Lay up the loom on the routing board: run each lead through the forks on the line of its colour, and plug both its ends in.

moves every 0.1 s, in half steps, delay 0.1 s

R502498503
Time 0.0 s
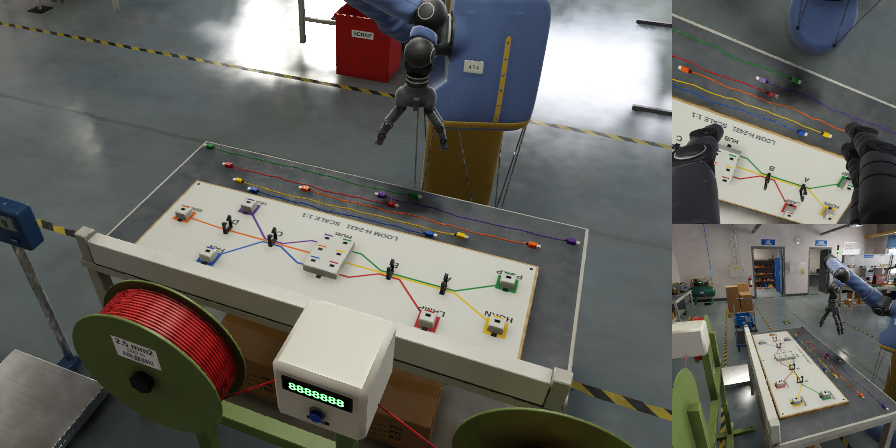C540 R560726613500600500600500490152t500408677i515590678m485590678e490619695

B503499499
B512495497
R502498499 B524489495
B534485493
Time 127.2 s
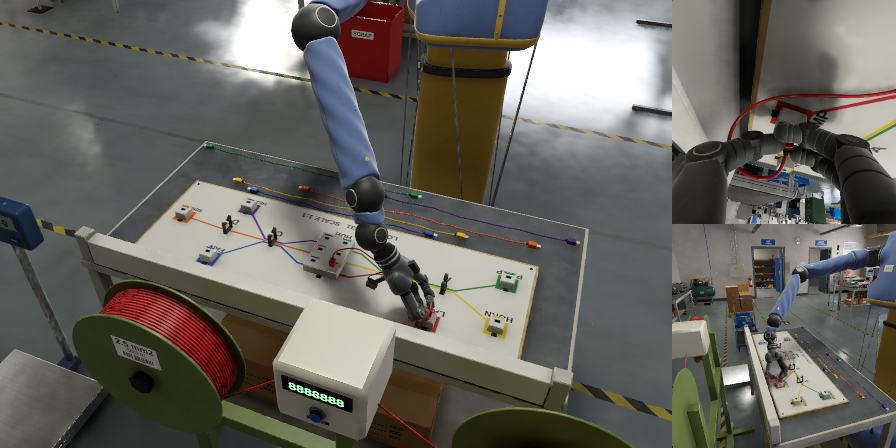C540 R560778497553583482516512598000t500490659i515499656m485518663e495640603

hold
R505502504500500500500
R504496502t500519487i500492495m500478489
R504494502t500512491i500499498m500481490
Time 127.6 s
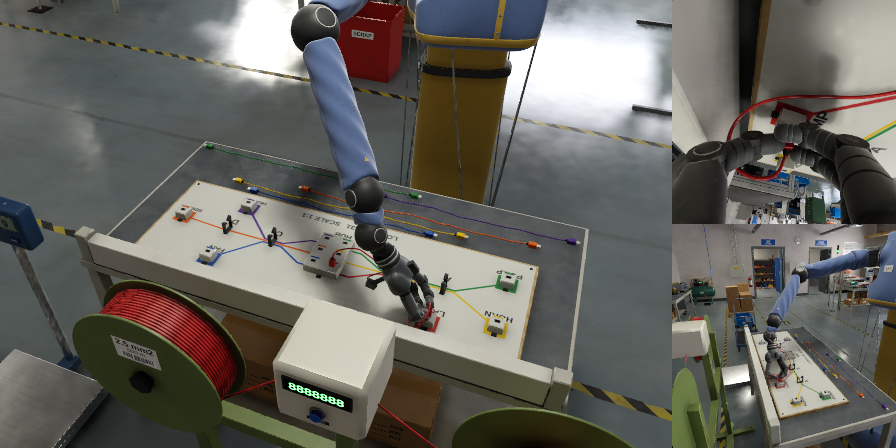C540 R560778497554582482516511598000t500490659i515499656m485518663e495639603

Rt500499497i500512502m500494495
Rt500489500i500521504m500502497
Rt500487501m500504497
Rt500487502i500514502m500505498
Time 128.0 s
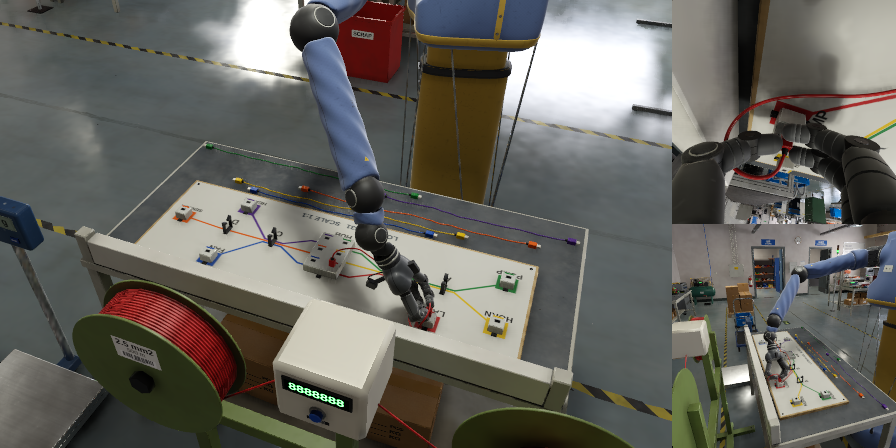C540 R560778497554583482516511598008t500484658i515511659m485517661e495639603

Rt500494500
Rt500497499i500503500m500501500
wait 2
Rt500500501
Rt500501500
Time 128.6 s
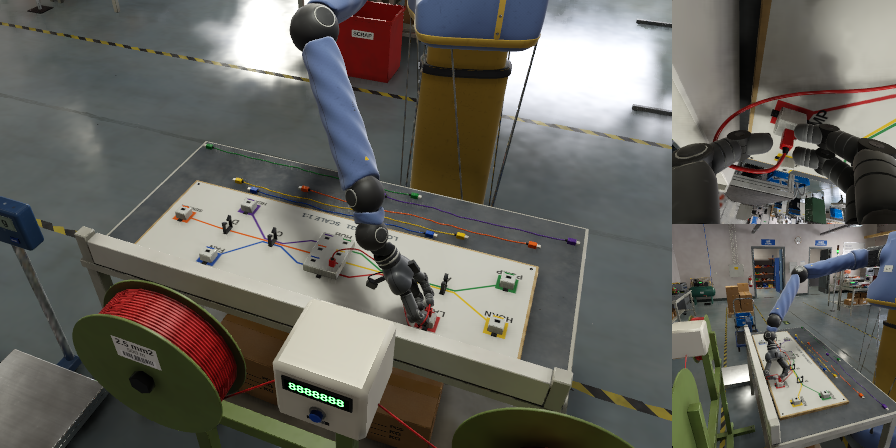C540 R560778497553583482516512598023t500476659i515521660m485521660e495639603

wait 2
R498492504t500498500i500503500m500503500
R494484505t500487500i500512500m500511500
R481472509t500480506i500520510m500520510
R472460513t500470517i500521517m500521517
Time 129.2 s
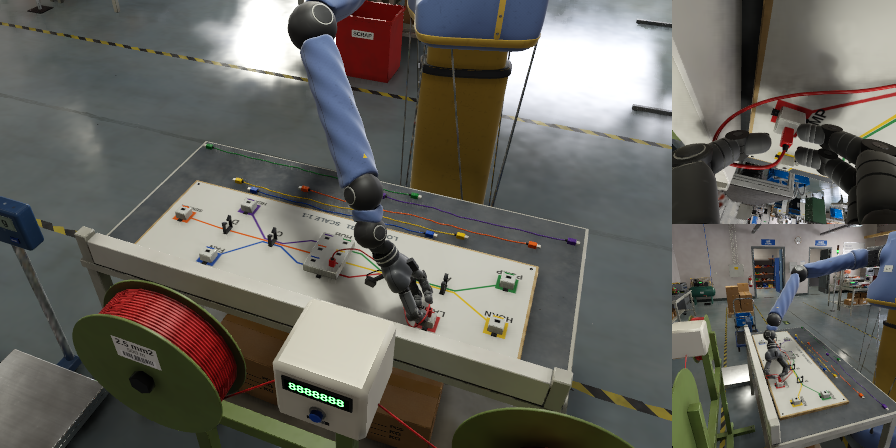C540 R559776497553583482516512598034t500471659i515527660m485527660e493638603

R464444519t500467518i500516515m500516515
R460430519
R463418517t500488504i500506503m500506503
R471408511t500496501
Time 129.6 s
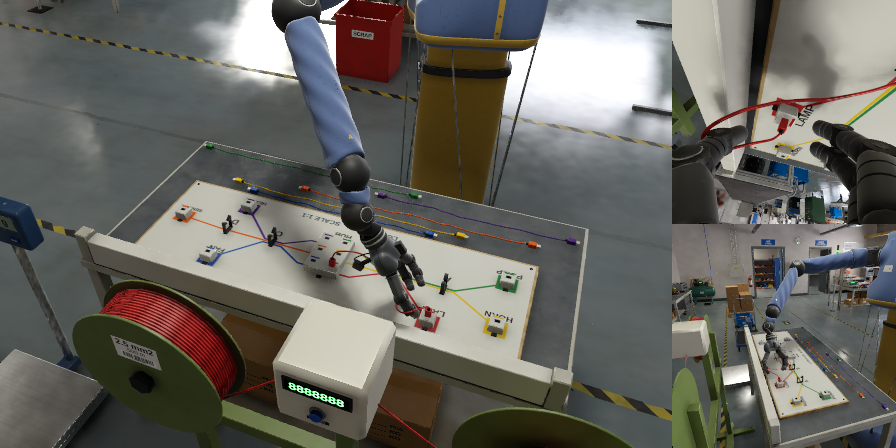C540 R550764501553583481516512598085t500439678i515546677m485546676e484629608

R484400505t500503498
R494396499t500506497m500502501
R501408502t500509498
R504422502t500506500
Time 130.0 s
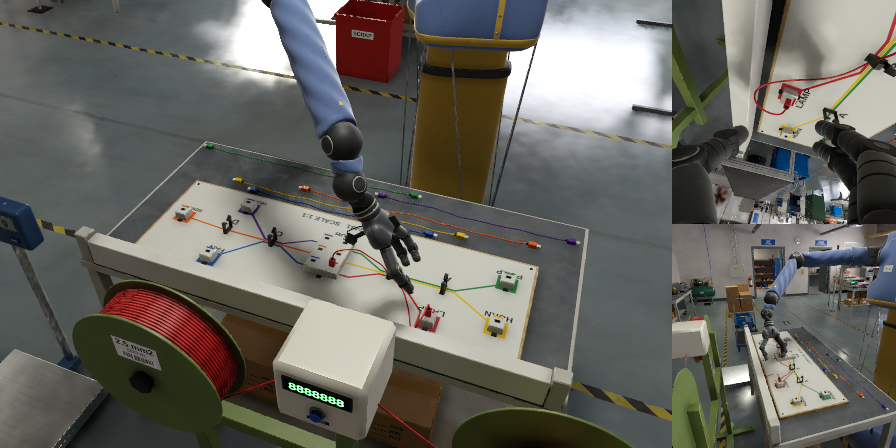C540 R547744502553583481516512598084t500444676i515550678m485550678e476615612

R504444502
R503462500
R504482502
hold
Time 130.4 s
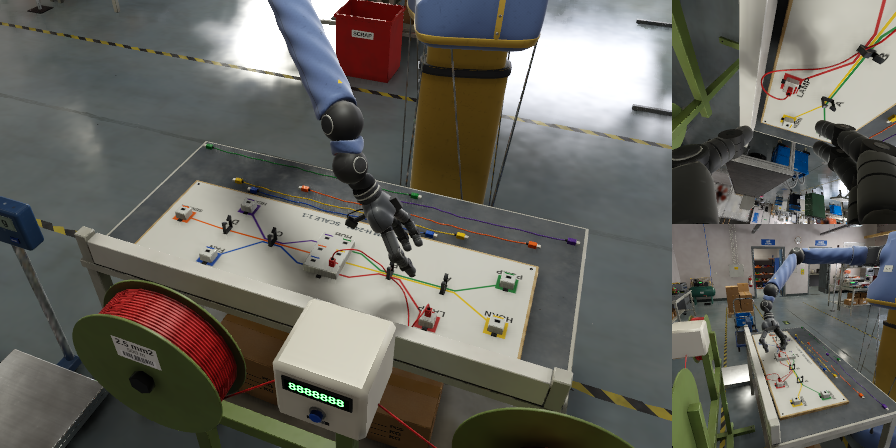C540 R547733502553583481516512598080t500448677i515550678m485551678e474608615

hold
R501496502
hold
R502496503
R506498505502502499500
R507502507504504499500
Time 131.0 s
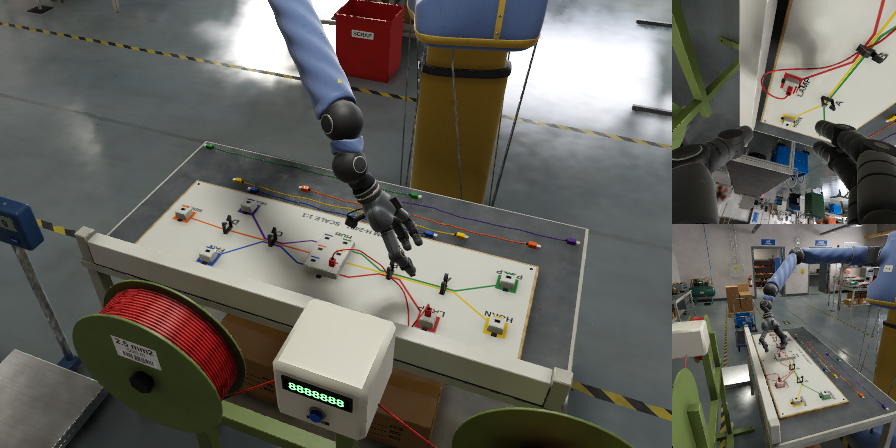C540 R547733502553583482516511598080t500448677i515550678m485551678e474608615

R508504511504506499500
R511506512506508498500e505512496
R512508516509512496500e502510496
R516508518509514496500e497516500
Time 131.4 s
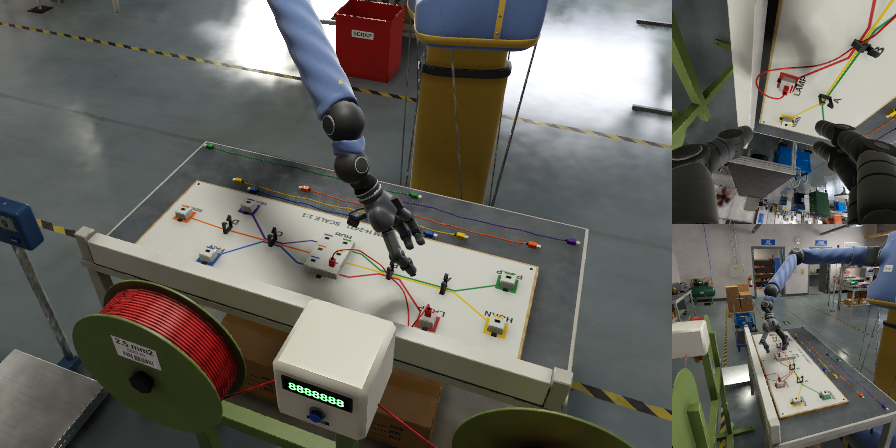C540 R548735504554583482520507598080t500448677i515550678m485551678e473609615

R516510523512516496500
R518512524514518495500
R520514528515520494500
R521514529517522493500
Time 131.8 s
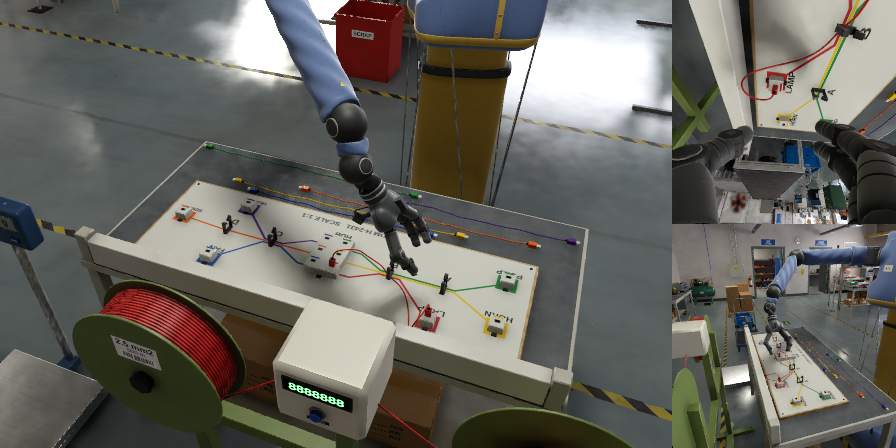C540 R552737508554582483532498595080t500448677i515550678m485551678e472611616

R523514532518522494500e496524501
R525516534520524493500e496522505
R527514534521528492500
R528514539523530494500
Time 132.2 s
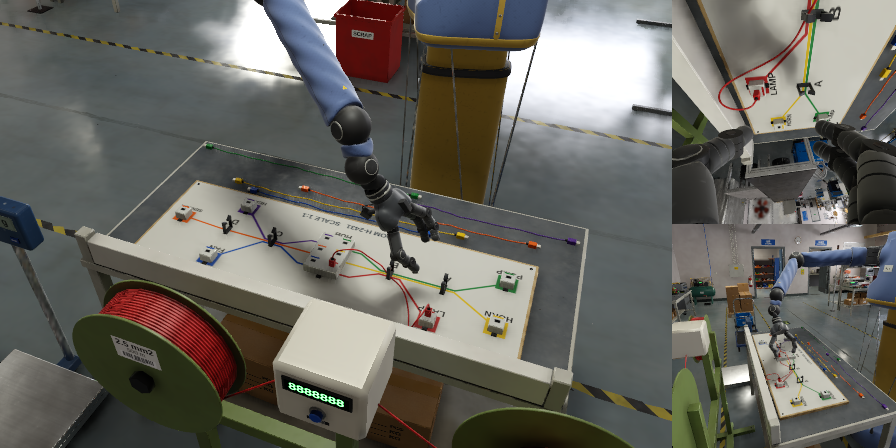C540 R556741514556582485548483586080t500448677i515550678m485551678e469616618

R525514541524530492500
R528514542524530492500
R530514545527532493500e493528510
R527510544527534493500e489526515
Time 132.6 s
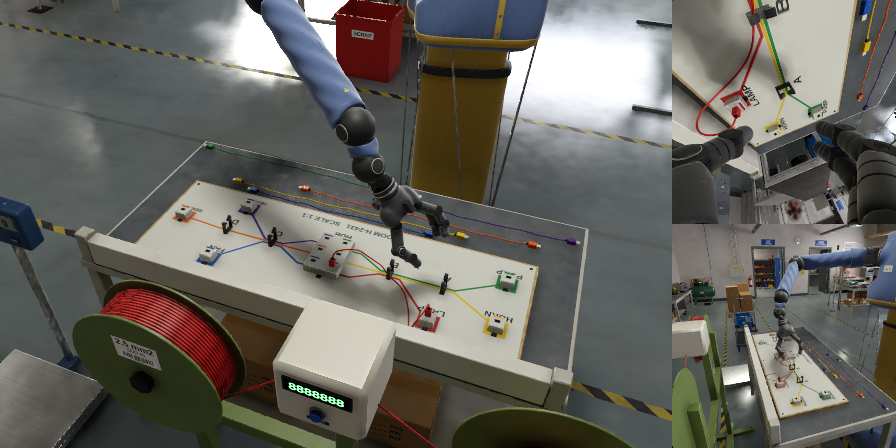C540 R562745523557581486565466568080t500448677i515550678m485551678e466622622

R528510546527534493500e487532517
R527510547529536492500e487532517
R528508549529536492500
R525504548530538493500
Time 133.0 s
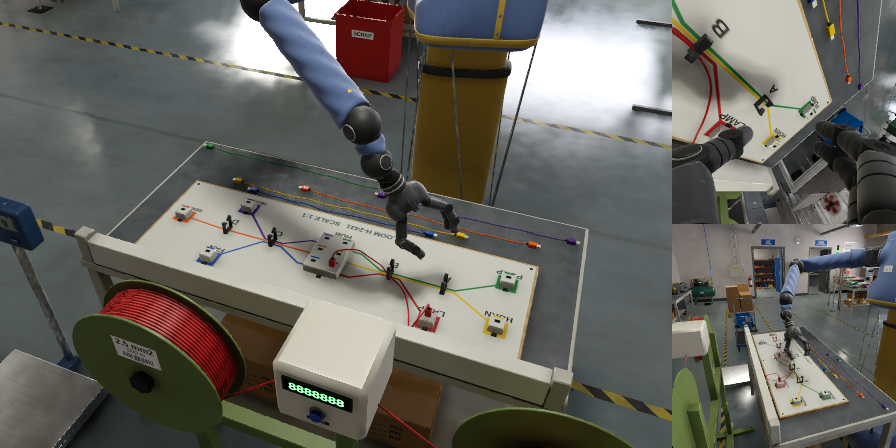C540 R567748533558580488577450540080t500448677i515550678m485551678e463627626

R526504550530538493500
R525502548530538493500
R524500550530538493500
R522498548530538493500
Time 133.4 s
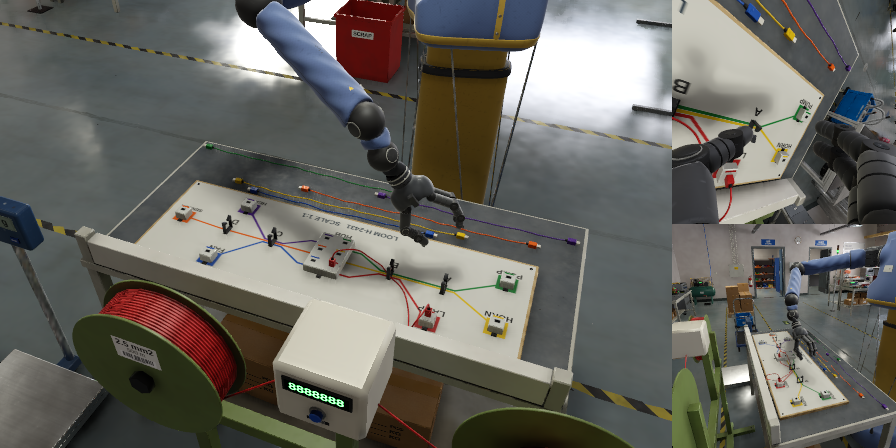C540 R572750543559580489581441504080t500448677i515550678m485551678e459633631

R521498549530540493500
R520494548530540493500
R518494549530538493500
R516492545530538493500e487528527
